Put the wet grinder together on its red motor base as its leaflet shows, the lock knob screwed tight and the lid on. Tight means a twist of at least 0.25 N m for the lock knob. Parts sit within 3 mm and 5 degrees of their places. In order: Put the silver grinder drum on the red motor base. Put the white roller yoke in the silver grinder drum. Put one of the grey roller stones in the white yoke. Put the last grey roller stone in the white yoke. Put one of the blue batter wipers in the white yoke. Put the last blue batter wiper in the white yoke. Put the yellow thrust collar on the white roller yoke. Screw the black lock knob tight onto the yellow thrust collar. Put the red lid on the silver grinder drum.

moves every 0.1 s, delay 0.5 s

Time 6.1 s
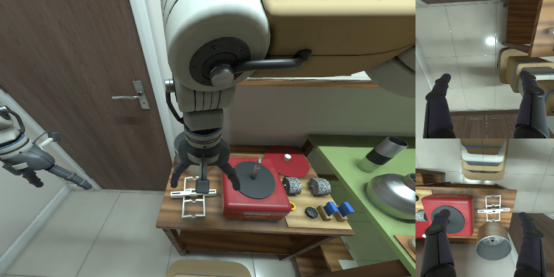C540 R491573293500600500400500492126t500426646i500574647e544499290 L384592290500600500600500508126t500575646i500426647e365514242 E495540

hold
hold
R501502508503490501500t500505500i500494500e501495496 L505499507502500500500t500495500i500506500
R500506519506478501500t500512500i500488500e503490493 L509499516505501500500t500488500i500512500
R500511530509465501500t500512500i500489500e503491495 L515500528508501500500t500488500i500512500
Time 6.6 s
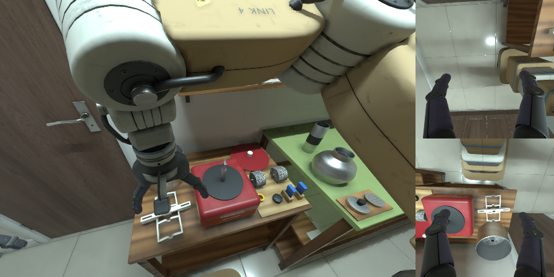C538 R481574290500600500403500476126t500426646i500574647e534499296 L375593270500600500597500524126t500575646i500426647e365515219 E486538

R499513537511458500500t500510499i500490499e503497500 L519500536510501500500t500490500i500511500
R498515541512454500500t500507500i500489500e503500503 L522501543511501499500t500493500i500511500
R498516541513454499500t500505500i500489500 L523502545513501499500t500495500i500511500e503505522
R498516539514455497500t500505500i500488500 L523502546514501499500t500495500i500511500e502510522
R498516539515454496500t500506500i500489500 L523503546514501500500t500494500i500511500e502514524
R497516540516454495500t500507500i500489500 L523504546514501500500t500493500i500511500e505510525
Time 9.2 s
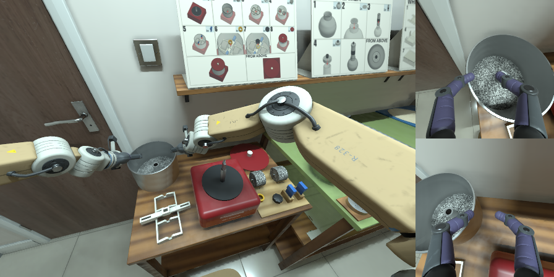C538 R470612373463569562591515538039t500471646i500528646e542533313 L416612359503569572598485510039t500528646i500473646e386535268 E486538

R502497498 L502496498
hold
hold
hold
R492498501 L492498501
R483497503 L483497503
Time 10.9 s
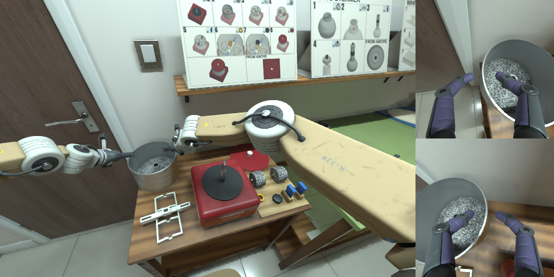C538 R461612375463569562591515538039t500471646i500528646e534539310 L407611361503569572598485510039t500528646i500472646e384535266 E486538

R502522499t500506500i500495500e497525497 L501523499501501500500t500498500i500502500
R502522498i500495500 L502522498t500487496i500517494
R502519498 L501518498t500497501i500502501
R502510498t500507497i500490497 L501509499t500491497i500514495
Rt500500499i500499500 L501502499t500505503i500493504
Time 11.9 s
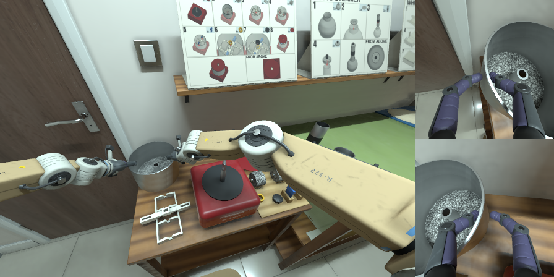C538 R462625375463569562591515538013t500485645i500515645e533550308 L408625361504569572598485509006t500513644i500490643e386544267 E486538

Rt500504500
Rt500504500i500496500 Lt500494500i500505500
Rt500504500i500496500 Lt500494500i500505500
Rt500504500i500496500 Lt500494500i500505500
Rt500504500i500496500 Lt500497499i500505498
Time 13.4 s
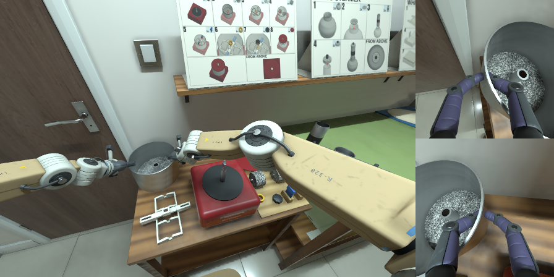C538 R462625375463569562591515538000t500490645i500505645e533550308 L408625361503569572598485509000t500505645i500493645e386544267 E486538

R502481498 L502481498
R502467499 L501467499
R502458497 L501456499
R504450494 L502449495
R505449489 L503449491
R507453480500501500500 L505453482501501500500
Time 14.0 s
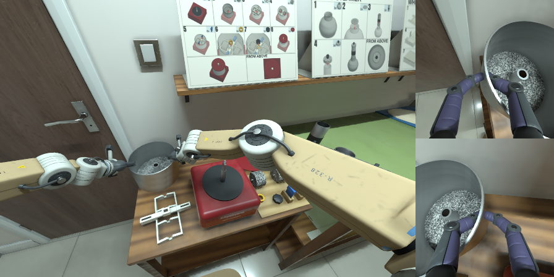C538 R462623374463570562591515538000t500492645i500504645e533548308 L408624360503570572599485509000t500505645i500493645e385542266 E486538

R509460469500502500500 L507459473500502500500
R511464462500503500500 L509463467500503500500
R512467458500503500500 L510466464500503500500
R512468456500503500500 L510468462500503500500e489481478
R512469456500503500500 L510468462500503500500e491482478
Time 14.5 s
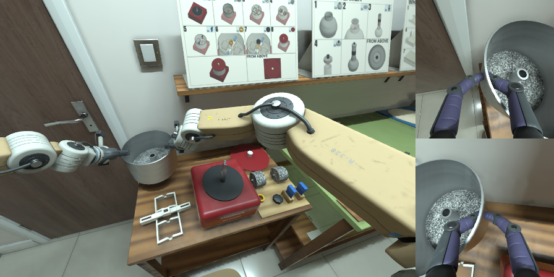C538 R463602370463569562591515538000t500492645i500504645e538532311 L409603357504569572599485509000t500505645i500493645e381530261 E486538

R513468456500503500500 L511468462500503500500e492483478
R514469457500503500500e495469486 L512468463500503500500e494485479
R516467461e497457479 L515466467500503500500e498482482
R519466467500502500500e502451473 L518464471e502480487
R524462474499502500500e511450472 L523462477500502500500e508476493
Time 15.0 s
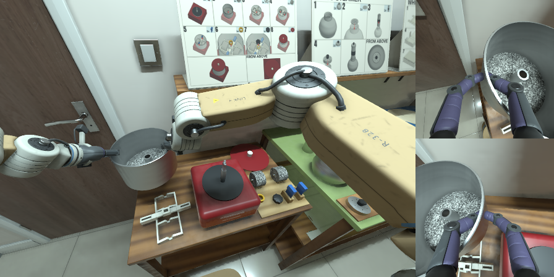C538 R468587350466569564593514534000t500492645i500504645e542519310 L413587340507569572599486504000t500505645i500493645e374520249 E486538

R528462481499502500500e518456473 L526461484e513473499
R528464489t500531479i500461469e524464478 L527463490e517474502
R526469494e526476486 L525467494e518477504
R521474497e523486493 L520474497e515482503
R516479498e517492496 L515480498e511487502
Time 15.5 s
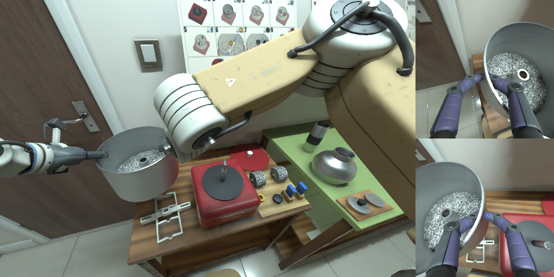C538 R476572333468569565594515530000t500492645i500504645e543498300 L421572324510569572599486500000t500505645i500493645e374510241 E486538

R509488498e508497499 L508488498e505495501
Re503500500 L503493498e501499500
Le500501500
hold
hold
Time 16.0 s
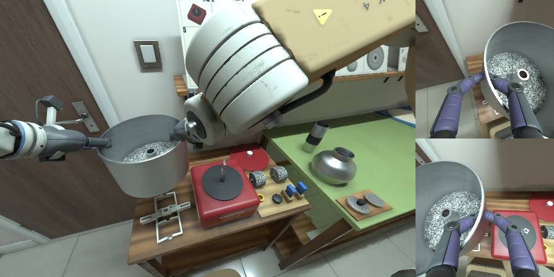C538 R486559330469569565595515529000t500492645i500504645e554486292 L431559322510569572599486500000t500505645i500493645e381498242 E486538

B499493500
B498481500
B497467500
B496455500
B495445500
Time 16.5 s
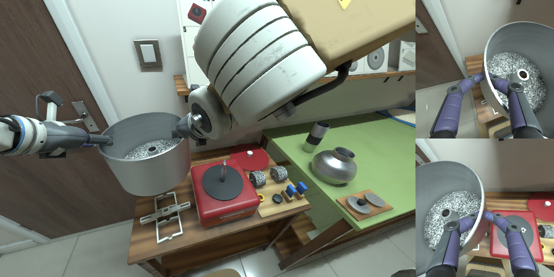C538 R487558330469569565595515529000t500492645i500504645e555485292 L432558322510569572599486500000t500505645i500493645e382498242 E486538

B494437500
B494436500
B494435500
B495441500
B495447500
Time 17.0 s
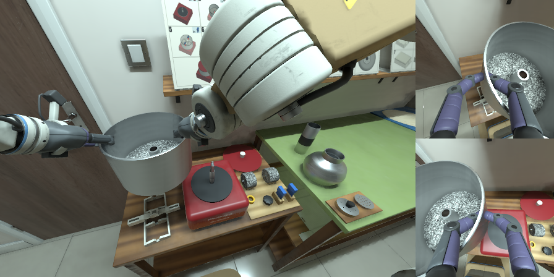C538 R488558330469569565595515529000t500492645i500504645e557485293 L433558322510569572599486500000t500505645i500493645e383497243 E486538

B496457500
B497471500
B498485500
hold
hold
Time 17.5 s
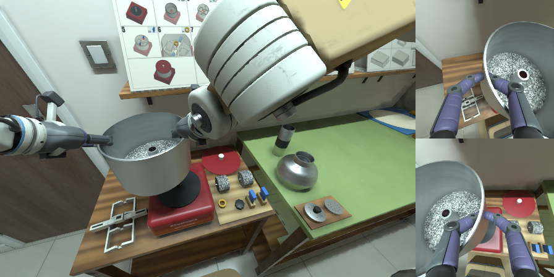C538 R487558330469569565595515529000t500492645i500504645e554485292 L432558322510569572599486500000t500505645i500493645e381498242 E486538

Ri500461470
hold
hold
L502495498
hold
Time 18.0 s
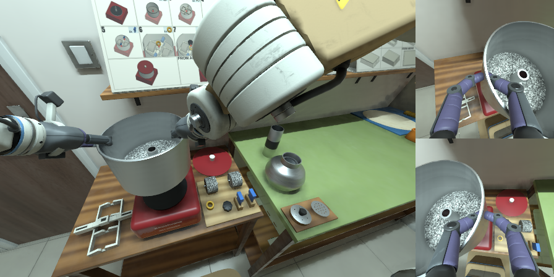C538 R486558330469569565595515529000t500492645i500504645e555485292 L432559322510569572599486500000t500505645i500493645e381498242 E486538

hold
hold
hold
R503501499 L503500498
R503506499 L503506499
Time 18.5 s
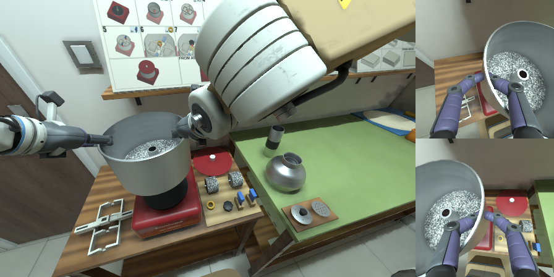C538 R487558330469569565595515529000t500492645i500504645e555485292 L432558322510569572599486500000t500505645i500493645e381498242 E486538

R504509499500500500500 L503510499
R504509499 L503510500
R503511499 L503511499
R503514499 L502513498
R502515498 L501514498
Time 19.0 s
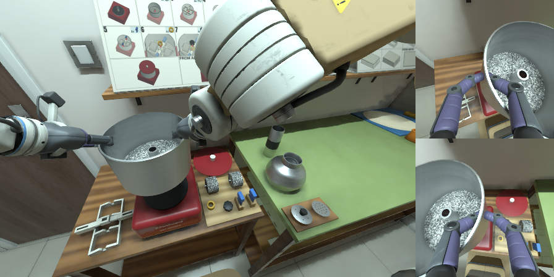C538 R487560330469569565595515529000t500492645i500504645e554486293 L432560322510569572599486500000t500505645i500493645e382498243 E486538

R502516498 L501515498
R502516498 L501516498
R502516498 L501516498
R503518497 L502518497
R502521497 L502521497e499514510
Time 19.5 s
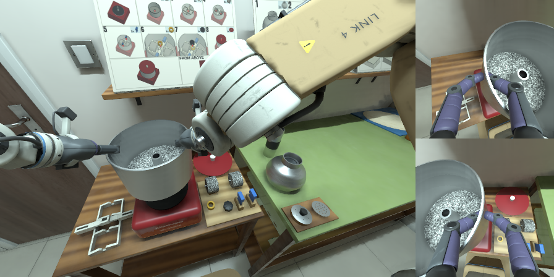C538 R488568331470569565595515529000t500492645i500504645e551490296 L433568322510569572599486500000t500505645i500493645e381502247 E486538

R502524497 L501524497e498518510
R502526498 L501525498e497520510
R502524497 L501523497e497521509
R502519497t500531478i500462471 L501518497501500500500e497517506
R502512497501500501500 L501512497e497513503
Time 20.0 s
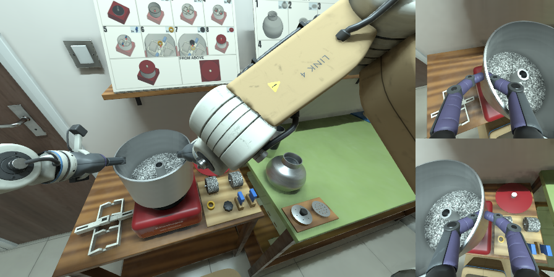C538 R488580331470569565595514529000t500492645i500504645e546496300 L433580322510569572599486500000t500505645i500493645e381509252 E486538

R502507497 L501507497e498510502
R502501498 L501500498e498505500
Le498503500
hold
hold
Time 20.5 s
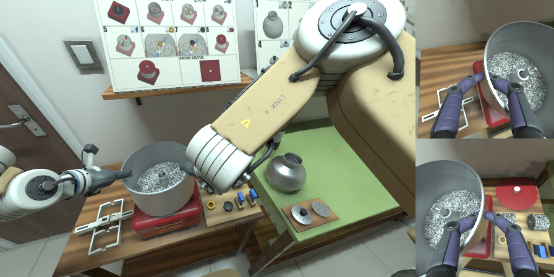C538 R488592330470569565595515529000t500492645i500505645e540504302 L433592322510569572599486500000t500505645i500493645e380517256 E486538

R502499499t500517491i500478488 L501499499t500484491i500524487
Rt500501500i500499500 Lt500499500i500501500
Rt500498500i500502500 Lt500502500i500498500
Rt500496500i500504500 Lt500504500i500496500
Rt500492499i500510500 Lt500509500i500491500
Rt500491500i500512501 Lt500511500i500490500
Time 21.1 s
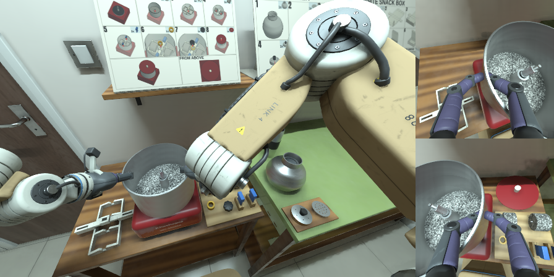C538 R488594331469569566595515529000t500492645i500505645e539506303 L433594322510568572599486500000t500506645i500493645e379519257 E486538

Rt500495500i500509501 Lt500508500i500494500
Rt500499501 Lt500503500
L502499499i500500501
hold
hold
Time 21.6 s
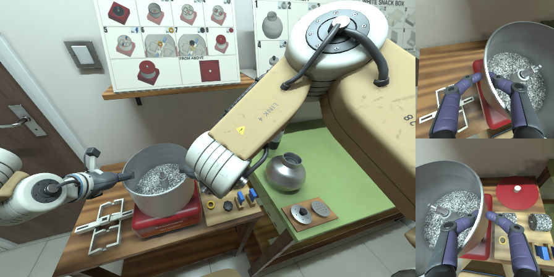C538 R488594331469569566595515529014t500483645i500513646e539506303 L432594323510568572599486500014t500515646i500485646e379519257 E486538

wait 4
L502498499
hold
hold
L502498499
hold
R501498499t500494500i500506501 L502496499t500506501i500494500
R501491499t500482500i500518501 L501489499t500511501i500489500
R501482499t500471500i500529500 L501480499t500510500
R502474499t500472500i500529500 L501472499e503479492
R504471499499502500500 L501468498499499499500
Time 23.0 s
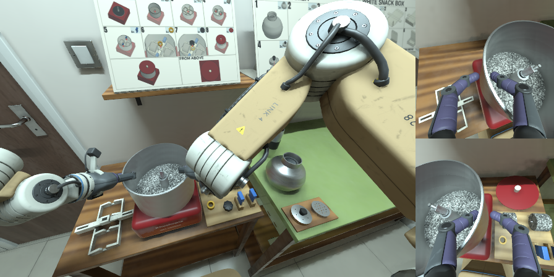C538 R488594331469569566595515529019t500482646i500518646e539506304 L433594323510569572599486500019t500518646i500482647e379519257 E486538

R514474501494509502500 L497467494494491495500
R524480503490518503500e522484497 L492472490488481490500
R532485506486525505500e524487498 L485485486483471486500
R534489506484527505500e523487496 L480502482481466485500
R535491507483528506500e525488497 L478518482482461487500
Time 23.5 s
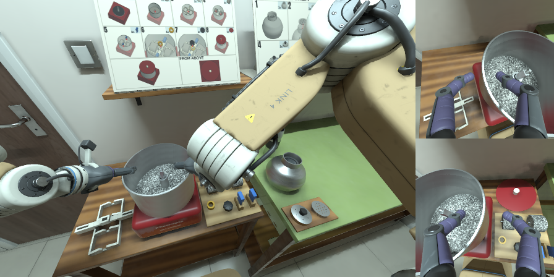C538 R488585331470569566595515528082t500449647i500549647e543500302 L433584323510569572599485500041t500529646i500472647e380511254 E486538

R535491507484529506500e526492499 L477529485484459490500
R536491507484529505500 L478538489486458493500
R537491507483528505500 L479544490486458495500
R537491507483528505500e526499501 L480546491487459497500
R537491507484528506500e523497498 L480546492488459498500
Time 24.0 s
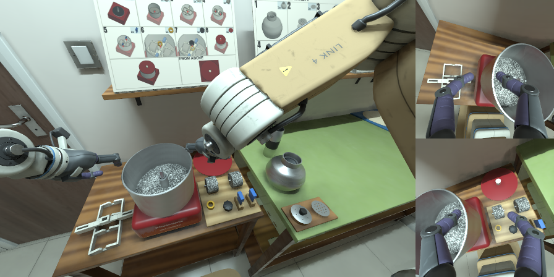C538 R503578334488582556596525484088t500447646i500552647e556492300 L424581315497585553581471551041t500529646i500471647e384502252 E486538

R537491507484529506500 L479547492488459498500
R536491506484528505500 L479546493489461498500
R536492506484528505500 L480546493490464498500
R535492507484527505500e512502500 L484542494492470498500
R529494505487522504500e506500499 L491532496496483499500
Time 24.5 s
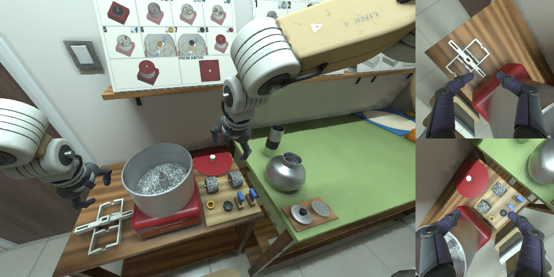C538 R521575337502595532572521434088t500447646i500552647e570491300 L412604310477595521521484596041t500529646i500471647e392511266 E486538

R522494503491516503500 L497524498
R511496500496508501500 L500511499
hold
R501499499
hold
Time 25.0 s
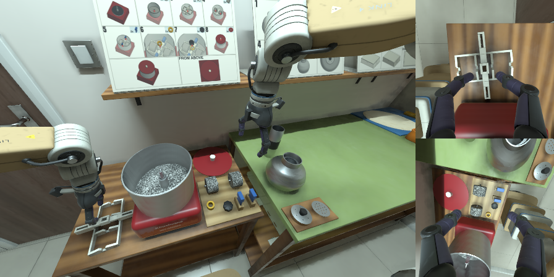C538 R539571340501600504532504405088t500447646i500552647e579492299 L403626306477597491466501594041t500529646i500471647e396529274 E486538

R500499499500500500500
hold
hold
L499499499
hold
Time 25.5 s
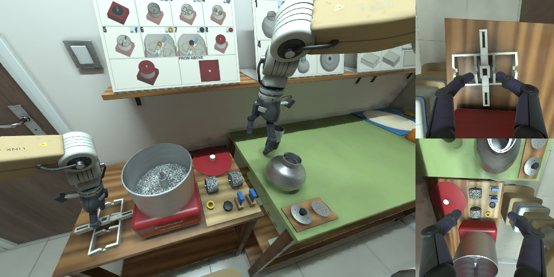C538 R542571340500600500525500403088t500447646i500552647e580492300 L403629306477597492466500594041t500529646i500471647e396531275 E486538

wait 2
L500504498
L500511498
L500516498
L499517499
L499516499
L500513499e506507503
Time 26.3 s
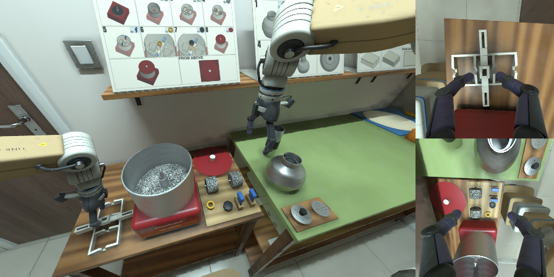C538 R541571340500600500525500403088t500447646i500552647e580492300 L403630306477597492466500594041t500529646i500471647e396531275 E486538

L500507498e504503501
hold
hold
hold
Lt500495500i500506500
